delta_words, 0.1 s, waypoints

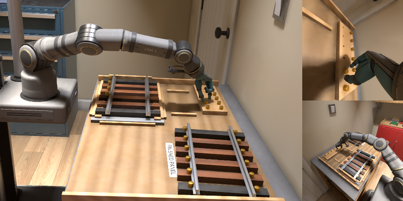R 237 520 1197, 22 95 -22, 71 0 70, 15, tips 12 20 104, 13 59 105, 5 36 62. Base. Camera 578, 2 41 91, 100 -6 0

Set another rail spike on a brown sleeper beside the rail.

R left 1 down 3t501502501i500497500m500500500 B500501500
